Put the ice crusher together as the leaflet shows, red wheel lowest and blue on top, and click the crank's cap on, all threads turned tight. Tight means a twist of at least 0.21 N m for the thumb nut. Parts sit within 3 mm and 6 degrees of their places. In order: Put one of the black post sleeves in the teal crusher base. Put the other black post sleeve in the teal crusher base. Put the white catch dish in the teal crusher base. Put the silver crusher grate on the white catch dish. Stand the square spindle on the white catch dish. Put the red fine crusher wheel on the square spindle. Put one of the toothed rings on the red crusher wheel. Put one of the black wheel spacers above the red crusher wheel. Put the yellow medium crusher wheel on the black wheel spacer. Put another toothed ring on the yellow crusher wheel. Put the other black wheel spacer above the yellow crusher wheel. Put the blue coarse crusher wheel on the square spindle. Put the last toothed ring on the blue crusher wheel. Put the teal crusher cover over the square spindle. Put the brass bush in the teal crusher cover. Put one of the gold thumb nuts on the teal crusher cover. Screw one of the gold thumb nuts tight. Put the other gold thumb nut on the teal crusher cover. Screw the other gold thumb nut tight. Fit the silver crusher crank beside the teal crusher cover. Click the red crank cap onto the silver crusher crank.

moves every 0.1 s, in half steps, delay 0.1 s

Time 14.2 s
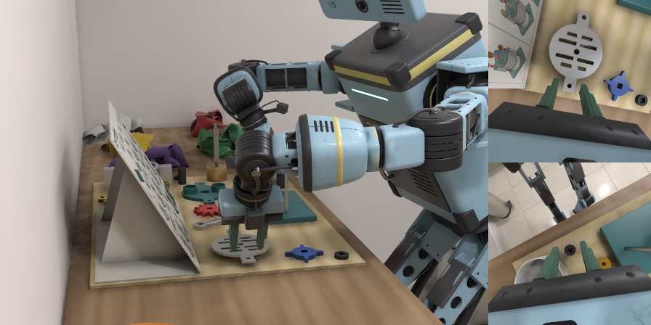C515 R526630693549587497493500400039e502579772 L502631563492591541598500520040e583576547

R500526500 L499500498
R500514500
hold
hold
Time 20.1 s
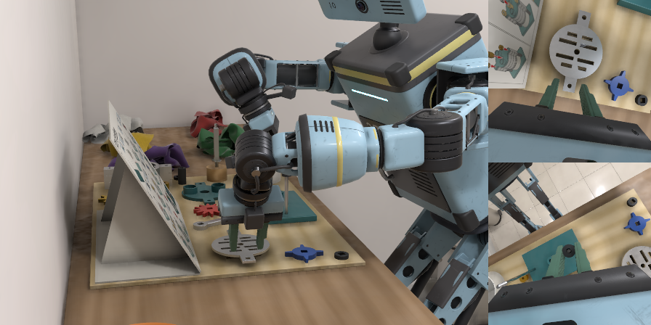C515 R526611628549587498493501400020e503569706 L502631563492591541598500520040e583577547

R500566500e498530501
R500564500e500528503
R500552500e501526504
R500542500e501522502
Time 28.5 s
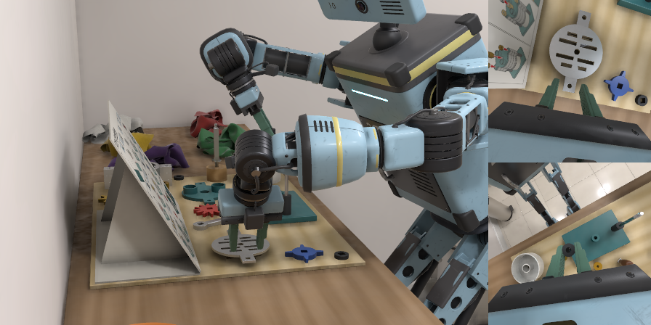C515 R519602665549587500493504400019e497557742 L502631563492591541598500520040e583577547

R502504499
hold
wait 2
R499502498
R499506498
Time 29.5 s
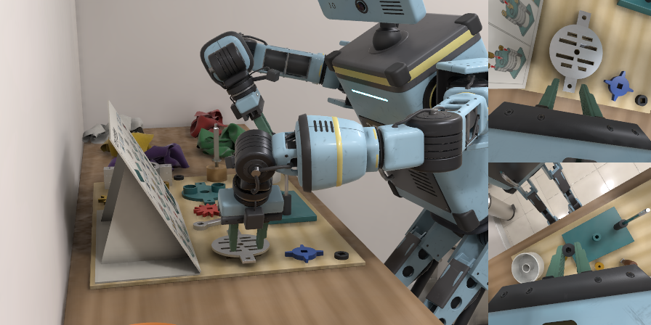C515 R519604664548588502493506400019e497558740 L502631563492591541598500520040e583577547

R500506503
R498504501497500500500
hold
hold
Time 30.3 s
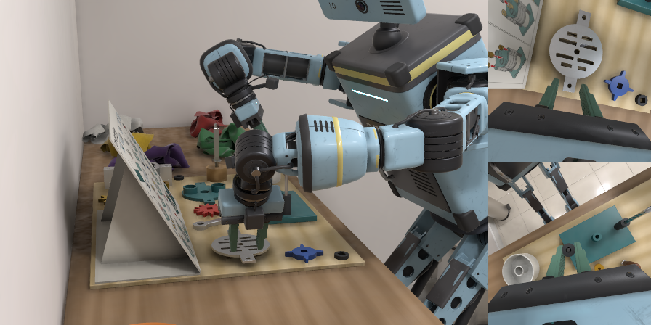C515 R519611665549587498493502400019e496563743 L502631563492591541598500520040e583577547

R500566500e497530500
R500564500e498530497
R500556500
R500540500
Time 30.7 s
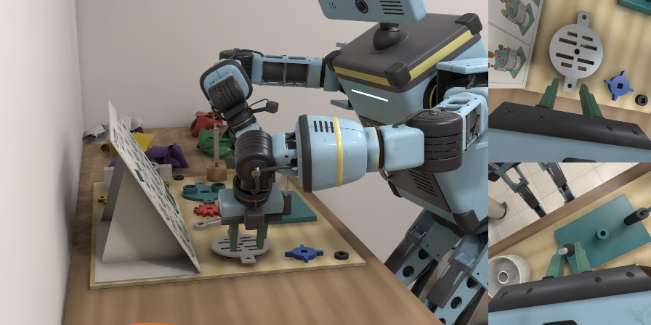C515 R519625665549587498494502400019e496569743 L502631563492591541598500520040e583577547

R500526500
R500514500499502498512
R500506500
R498502501500500500500
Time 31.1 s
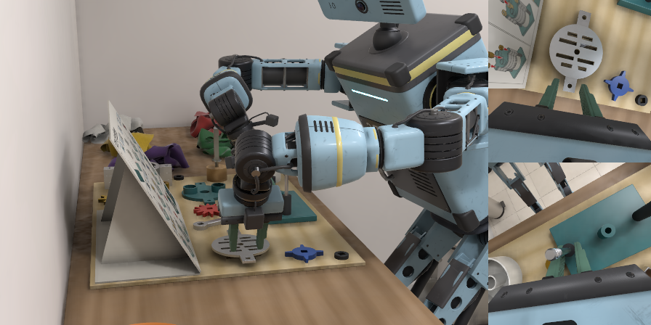C515 R519631665549587498493501400023e496573743 L502631563492591541598500520040e583577547

hold
R500500500
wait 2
R500466500
R502428499
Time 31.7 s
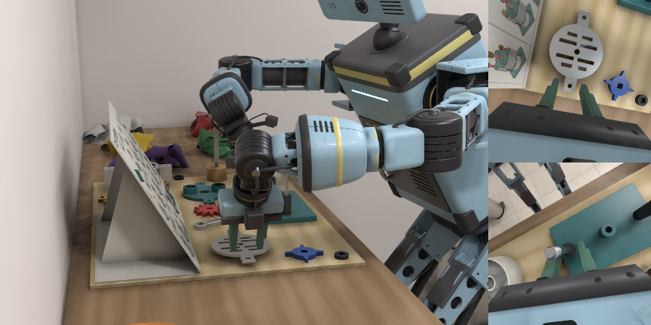C515 R519632665550587498493501400031e496573743 L502631563492591541598500520040e583577547

R502396499e504444502
R502384503e506436505
R500392513
R499418526500502500519
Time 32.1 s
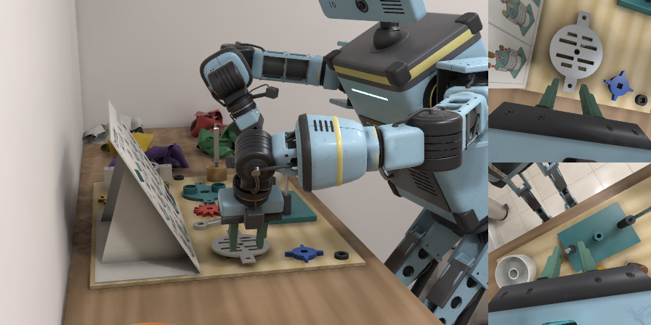C515 R519611665549587497493501400031e497562744 L502630563491591541598500520040e583576547

R495460546501520502500
R493500568501538502500
R489538588501548504500
R487562600501550504500e541522637
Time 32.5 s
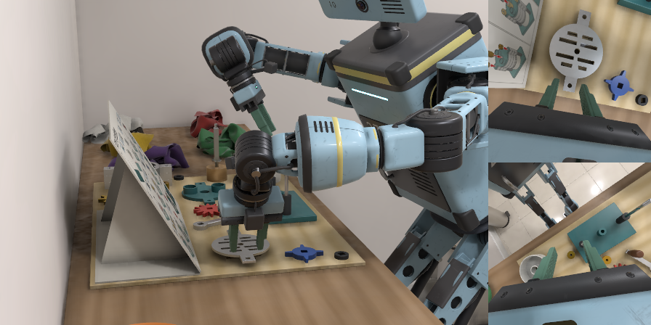C515 R518602674547588491479502402050e499558757 L502631563492591542598500520040e583576547

R487572602502550503500
R486570601502550503500
R487566595502546503500
R489558586502540503500
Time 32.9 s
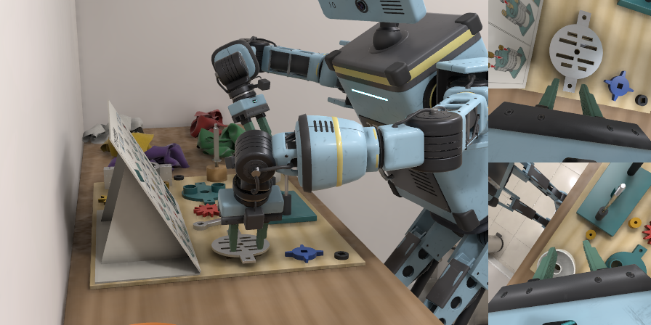C515 R515616696538589476444501417050e510565786 L502631563491591541598500520040e583576547

R491544564502530503500
R494530542501520502500
R497516522503510500500
R499506508
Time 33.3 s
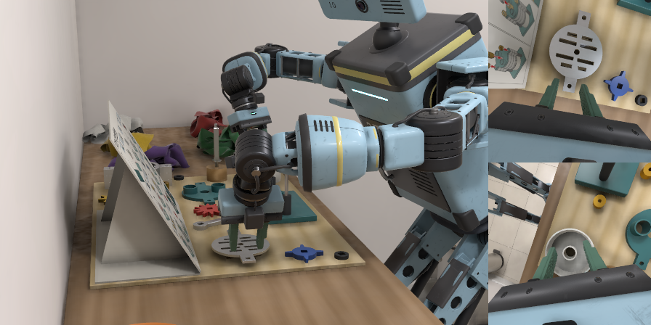C515 R513626711529590468426501433050e523570801 L502631563491591541598500520040e583576547

R498502501500500500500
hold
hold
hold
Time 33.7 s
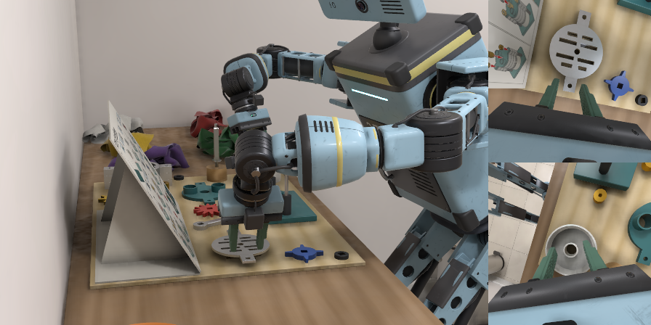C515 R513627712529590469425501434050e523571802 L502631563492591541598500520040e583576547

R500522500
R501546502
R500552503
R498542501
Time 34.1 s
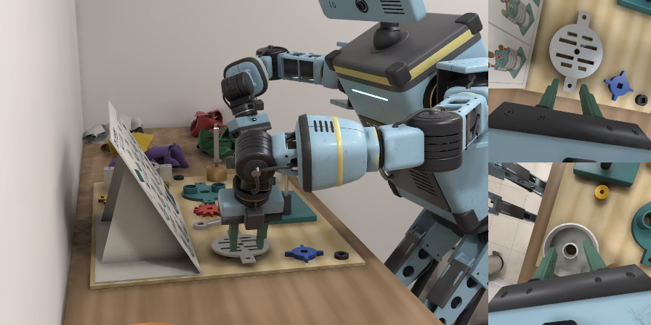C515 R513631712529590469425501434050e523572802 L502631563492591541598500520040e583576547

R500526500501500502500
R500514500
hold
R500502500
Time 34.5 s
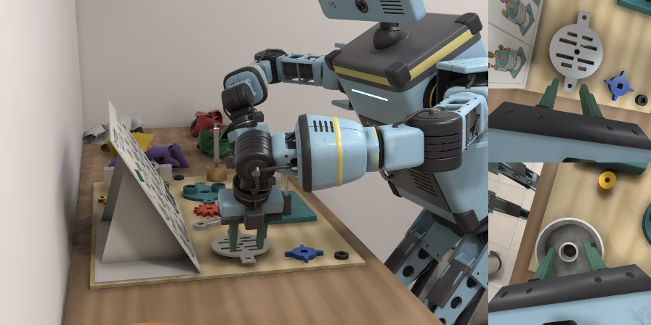C515 R513638712528591469425501434050e523574801 L502631563492591541598500520040e583576547

R500500500500500500460
R500500500500500500460
R500500500500500500460
R500500500500500500466
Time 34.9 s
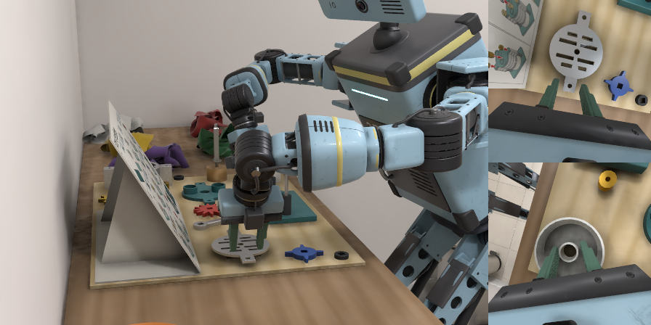C515 R513638712528591469425501434033e523574801 L502631563492591541598500520040e583576547

hold
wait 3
R500466500e502484503
R502430499e504476502
R502402496e501468502
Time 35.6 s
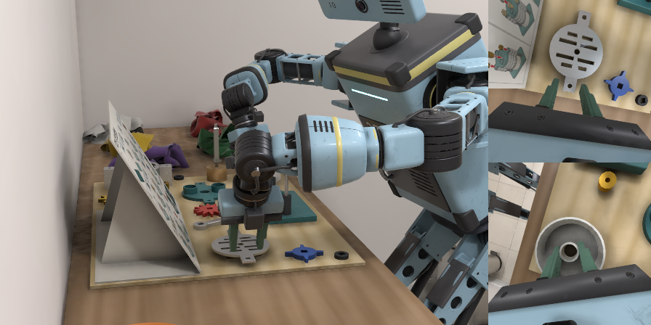C515 R513635712528591469425501434032e523573802 L502631563492591541598500520040e583577547

R503390490
R506394471499490498500
R509410446499476498500
R513432418500462500500
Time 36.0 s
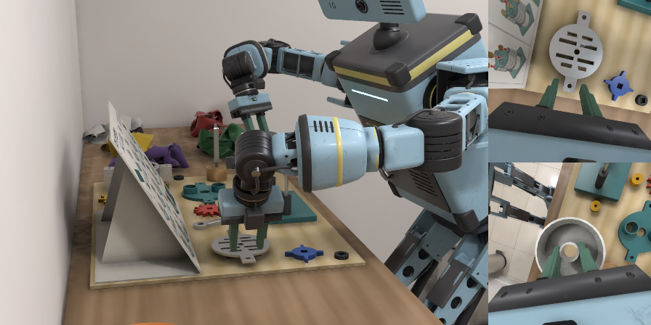C515 R514613709529591469426501432032e522566800 L502630563491591541598500520040e583577547

R517450397500450500500e421456382
R519460386499446498500e427458363
R519462383499446498500e439464353
R519464383500446500500
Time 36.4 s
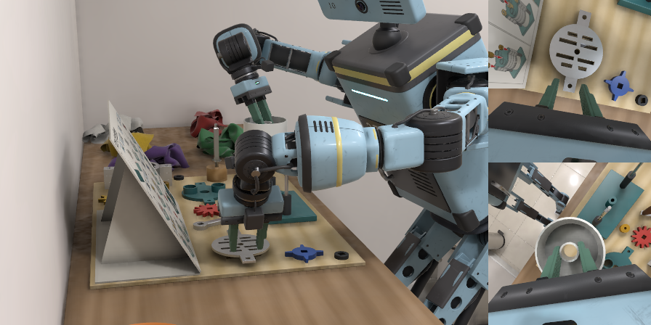C515 R517601689538590481454501411032e506557776 L502631563492591541598500520040e583577547

R518466384498446501500
R518468384498446501500
R517474390498446501500e503484348
R514500409500454500500e511498372
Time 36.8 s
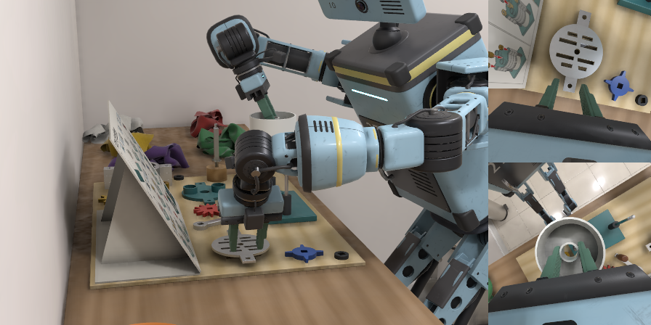C515 R521593663543590498493501400032e498552741 L502631563492591541598500520040e583577547

R508532431500466500500e511518404
R503572458498482501500e502538449
R500600480e493550478
R501608494e490554497
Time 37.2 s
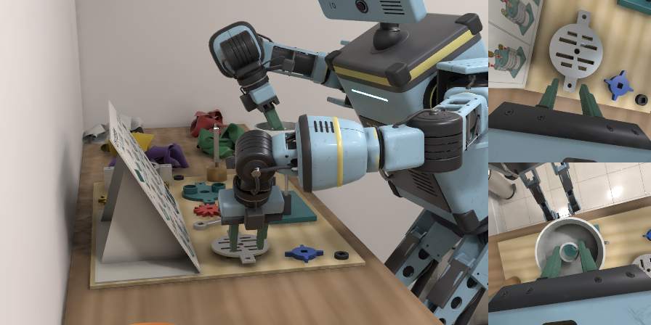C515 R523600647542590509520501402032e500555720 L502631563492591541598500520040e583577547

R500600500e493546500
R498576501
R497550500
R498532501
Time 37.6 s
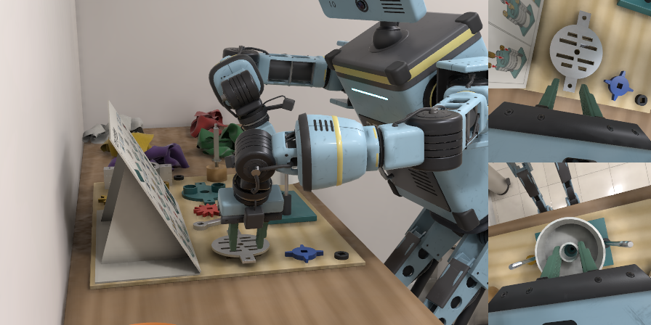C515 R523620647542590509520500402032e499565719 L502630563491591541598500520040e583576547

R500510500
hold
R500500500
hold
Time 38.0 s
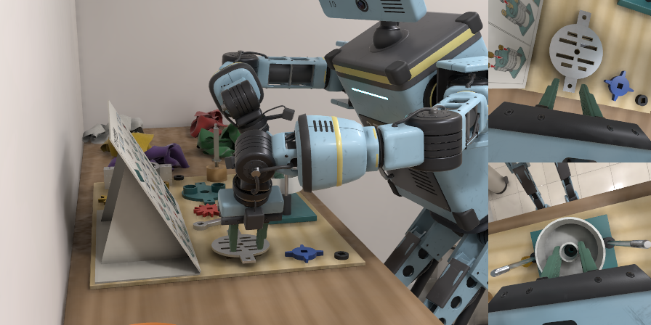C515 R523624647542590509520500402032e499568719 L502631563492591541598500520040e583576547

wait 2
R500508500
R500516500
R500518500
R500512500
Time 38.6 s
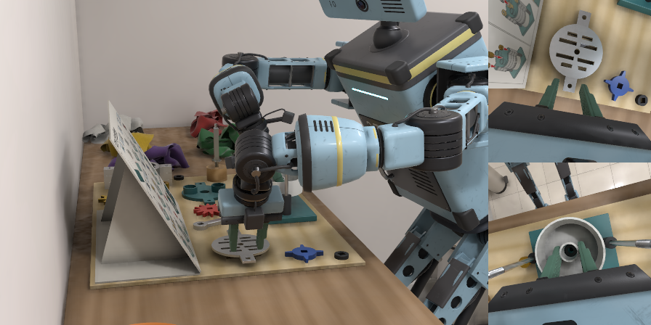C515 R523627647542590509520500402032e499569719 L502631563492591541598500520040e583576547

R500506500
hold
hold
R500520500 L502516503
